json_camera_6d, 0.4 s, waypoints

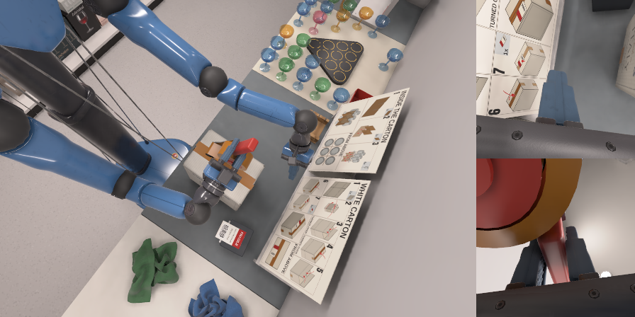R 8 -36 644, 55 -84 3, -80 -53 -28, 26. L 201 61 828, -1 77 63, -81 -38 45, 0. Base. Camera 1105, 7 -32 -94
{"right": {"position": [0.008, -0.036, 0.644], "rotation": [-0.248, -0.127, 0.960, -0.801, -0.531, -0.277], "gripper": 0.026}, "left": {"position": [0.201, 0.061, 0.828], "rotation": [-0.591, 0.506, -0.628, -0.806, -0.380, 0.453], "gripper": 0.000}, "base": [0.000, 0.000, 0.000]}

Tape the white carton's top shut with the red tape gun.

{"right": {"position": [-0.003, -0.037, 0.650], "rotation": [-0.459, -0.312, 0.832, -0.687, -0.469, -0.555], "gripper": 0.000}, "left": {"position": [0.192, 0.064, 0.827], "rotation": [-0.679, 0.426, -0.598, -0.734, -0.423, 0.532], "gripper": 0.000}, "base": [0.000, 0.000, 0.000]}
